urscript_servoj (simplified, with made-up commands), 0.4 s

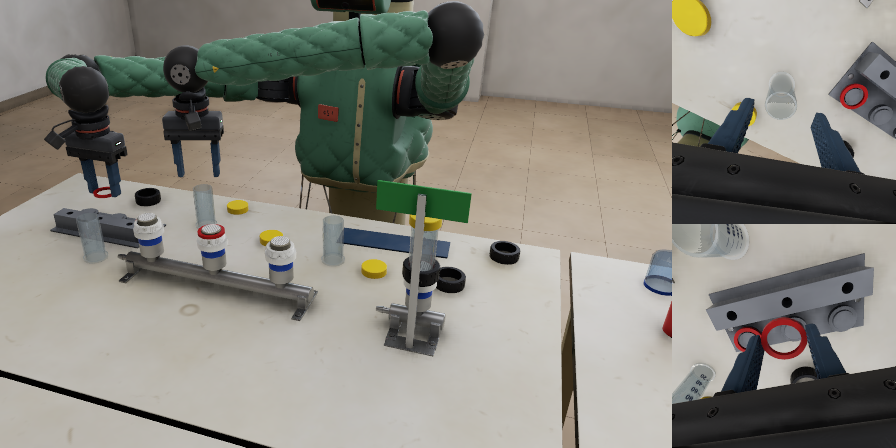R joints 99 53 -86 101 -83 100 -132, 784 -318 97, 0 0 -100, 0 -100 0, 46. L joints 119 14 -105 96 116 -80 96, 706 -136 134, 1 0 -100, 34 -94 0, 62. Torso joints 417. Base. Camera 1670 495 612, -83 -28 -48, -33 95 1
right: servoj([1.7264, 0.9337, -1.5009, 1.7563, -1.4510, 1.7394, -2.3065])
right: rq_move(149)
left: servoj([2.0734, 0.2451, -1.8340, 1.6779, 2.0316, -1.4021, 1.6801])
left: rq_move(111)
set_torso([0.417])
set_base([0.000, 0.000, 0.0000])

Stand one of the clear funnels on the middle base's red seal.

right: servoj([1.7265, 0.9333, -1.5004, 1.7550, -1.4505, 1.7393, -2.3068])
right: rq_move(177)
left: servoj([2.0737, 0.2461, -1.8319, 1.6930, 2.0364, -1.3993, 1.6922])
set_base([0.000, 0.000, 0.0003])
